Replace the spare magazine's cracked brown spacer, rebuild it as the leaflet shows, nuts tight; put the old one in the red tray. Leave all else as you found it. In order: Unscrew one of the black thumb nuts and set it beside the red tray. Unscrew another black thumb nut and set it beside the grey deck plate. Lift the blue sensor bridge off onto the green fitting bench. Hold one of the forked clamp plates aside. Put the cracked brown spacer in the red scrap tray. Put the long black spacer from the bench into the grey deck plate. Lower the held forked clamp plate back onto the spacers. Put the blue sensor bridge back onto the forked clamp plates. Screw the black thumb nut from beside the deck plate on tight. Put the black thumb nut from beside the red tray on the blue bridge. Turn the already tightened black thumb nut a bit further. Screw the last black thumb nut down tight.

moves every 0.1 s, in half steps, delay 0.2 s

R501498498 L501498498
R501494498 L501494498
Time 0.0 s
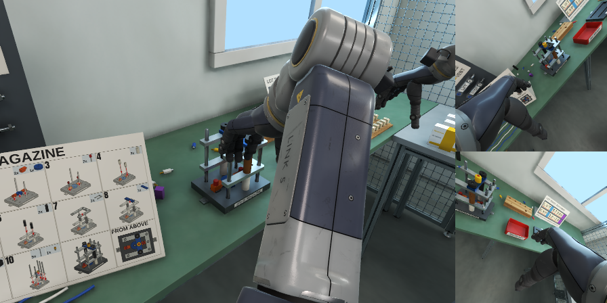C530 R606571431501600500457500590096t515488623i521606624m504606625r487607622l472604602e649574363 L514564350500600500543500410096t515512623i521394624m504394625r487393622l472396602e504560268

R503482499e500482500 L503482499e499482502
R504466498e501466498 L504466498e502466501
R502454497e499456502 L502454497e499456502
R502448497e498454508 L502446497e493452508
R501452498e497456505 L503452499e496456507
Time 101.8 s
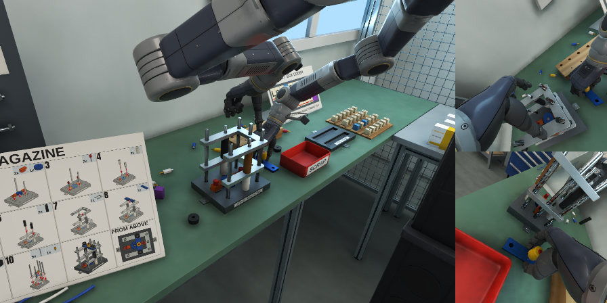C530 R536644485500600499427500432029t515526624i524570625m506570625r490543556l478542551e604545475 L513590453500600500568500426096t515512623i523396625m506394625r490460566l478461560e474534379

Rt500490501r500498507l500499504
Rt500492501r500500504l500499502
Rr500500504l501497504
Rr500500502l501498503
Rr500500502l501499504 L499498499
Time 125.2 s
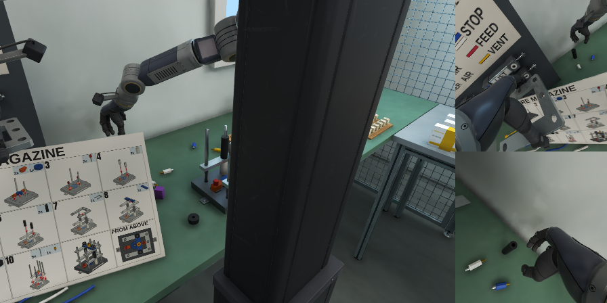C530 R409618474501600500420500560039t515519624i524574625m506574625r490540566l479539560e505535454 L394569373500600500566500425096t516523617i522383618m505384620r489384617l471391599e390498281

B504508500
hold
hold
hold
hold
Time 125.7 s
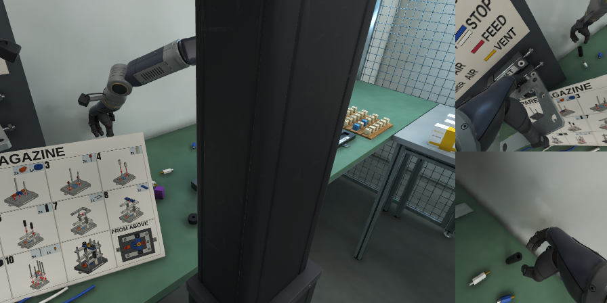C530 R403618472500600500420500560039t515519624i524574625m506574625r490540566l479539560e497535451 L388569372500600500566500425096t516523617i522383618m505384620r489384617l471391599e381498279

hold
R495514494500498500500 L499498499
R493528490
R496538490500498500500 L506496500
R500542494
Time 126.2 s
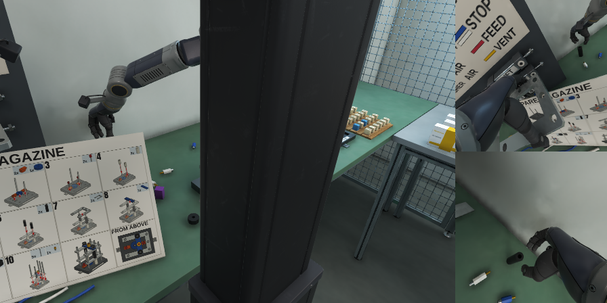C530 R402621472500600500420500559039t515519624i524574625m506574625r490540566l479539560e495536450 L387569372500600500566500425096t516523617i522383618m505384620r489384617l471391599e381498279

R502538496
R501530499t500504500i500497500m500496500
R503516500t500512500i500489500m500488500 Lt494486504r500507502
R503504500501498501500i500489500
Rt500510500i500490500m500493500
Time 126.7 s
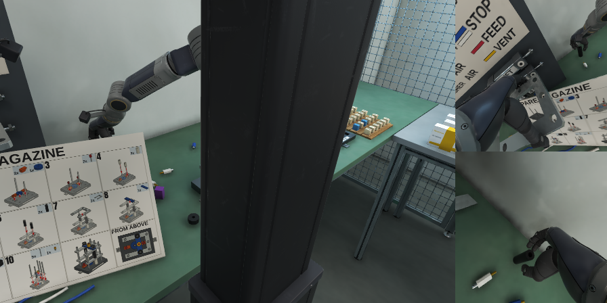C530 R401631471501600500419501559036t515521624i524572625m506572625r490540566l479539560e489539444 L388569372500600500566500425096t516523617i522383618m505384620r489384617l471391599e381498279

R504498499500502500500t501503499i499499499m500498499r500500499
Rt501508497i499497498m500496498r500500497l500501498
Rt502514495i498494497m499494497l501500497
Ri499492498r500500497
Rm500495498r500500497l501501497
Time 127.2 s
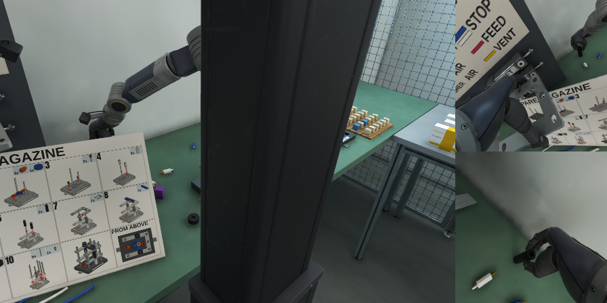C530 R401631471501600500419500559016t515532623i524564625m507562624r490540565l479539559e489539444 L388569372500600500566500425096t515523617i522383618m505384620r488384617l471391599e381498279

Rt501509498m500496499r500500497l501500497
Rt501506499i499494499m500498500r500500497
Rr500500497l500500498
Rt501509498i499494499m500497499l500500498
R504496499r499501497
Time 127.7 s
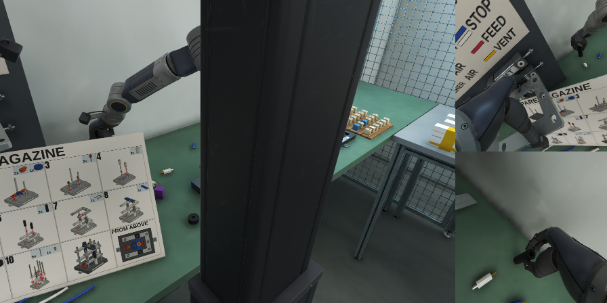C530 R401631471501600500419500559015t515532624i524564625m506561624r491540560l480539554e489539444 L388569372500600500566500425096t515523617i522383618m505384620r488384617l471391599e381498279

Ri499493498m500496499l500501498
Lt496486504r500506502
hold
Rt501510497i499493498r500502499l500501499
hold
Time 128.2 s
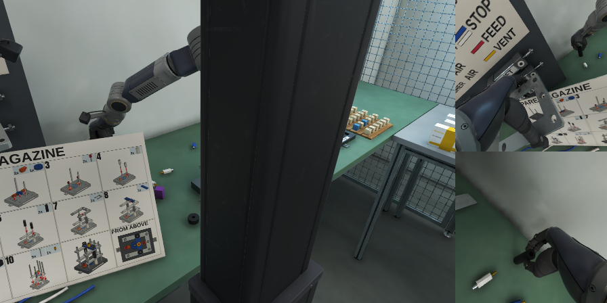C530 R401631471501600500419500559015t514532624i524563625m506560625r490541557l479540552e489539444 L388569372500600500566500425096t515523617i522383618m505384620r488384616l471391599e381498279

R504488499
R504470499
R507450493500498500500e526484528 Lt497487504
R516434482e540482534
R526426467t502511497m500496498r500501499e554490531
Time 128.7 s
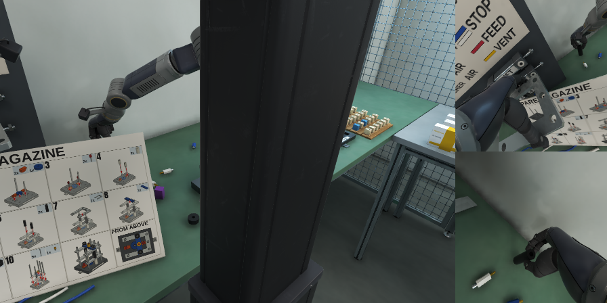C530 R401626471501600500419500559015t514532624i524563625m506560625r490542556l478541551e491538445 L387569372500600500566500425096t515523617i522383618m505384620r488384616l471391599e381498279

R538426450t502513497i499492498m500495498e560498523
R546428438t502514496i499491497m500494497e559500516
R547430436t502515495e552498511
R547432436t502516495i498490497m500493497e545498510
R547432436e538496508
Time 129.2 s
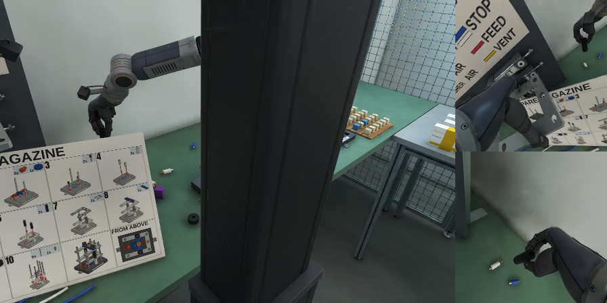C530 R409607459500600501419500559014t514532624i524563625m506560624r490543556l478541551e506536453 L388569372500600500566500425096t515523617i522383618m505384620r488384616l471391599e381498279

R546432438e531494507
R546430438e522494506
R546432435e517494506
R546432435e510494505
R546432438e501494504
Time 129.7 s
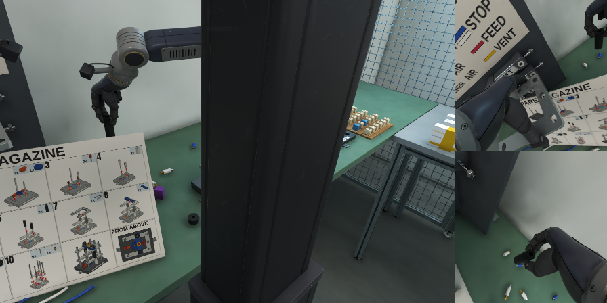C530 R422588441500600501419499559014t514532624i524563625m507560624r490543556l478541551e517536454 L388569372500600500566500425096t515523617i522383618m505384620r488384616l471391599e381498279

R544436442e496496504
R535448453e490496504
R525464465
R515478478
R507490490t502513496i499491497m499494498
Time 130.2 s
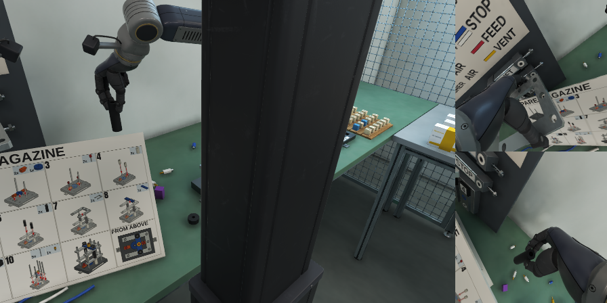C530 R432571427500600500419500559014t514532624i524563625m507560624r490543556l478541551e518535455 L388569372500600500566500425096t515523617i522383618m505384620r488384616l471391599e381498279

Rt502510497i499492498m499496498
hold
hold
Rt502511497m500496499
hold
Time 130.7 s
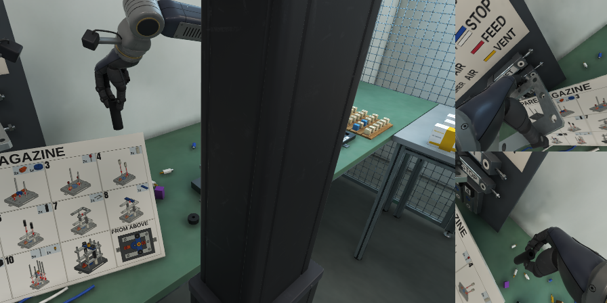C530 R433569425500600500419500559015t514531624i524563625m506559624r490543556l478541551e517535455 L388569372500600500566500425096t515523617i522383618m505384620r488384616l471391599e381498279

hold
R501500499
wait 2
R504500499
Lt498487504m499510502
B498495500
R503498500 B493487500
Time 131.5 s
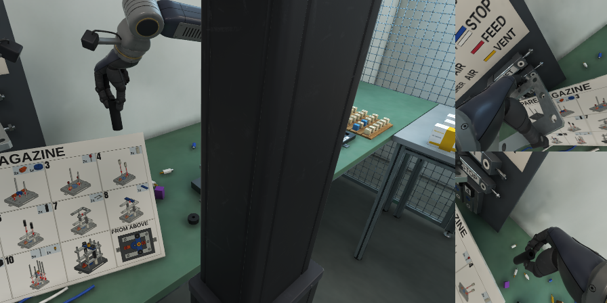C530 R433570425500600500419500559015t514531624i524563625m506560625r490543556l478541551e517535455 L388569372500600500566500425096t515523617i522383618m505384620r488384616l471391599e381498279

B488477500
B484469499
B481461499
B477454499
B474449499
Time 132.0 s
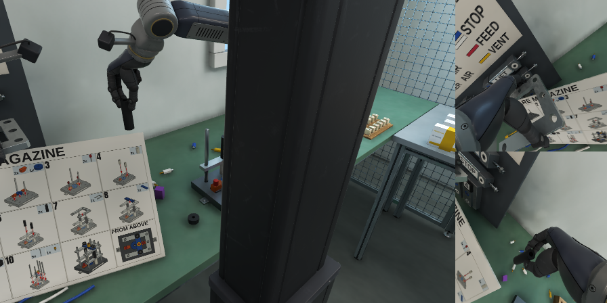C530 R442570427501600500419501559015t514531624i524563625m506560625r490543556l478541551e528535458 L397569374500600500566500425096t516523617i522383618m504384620r488384617l471391599e391498282

L501498499t496486504 B473445499
B472442499
B471441499
B471442498
B471444498
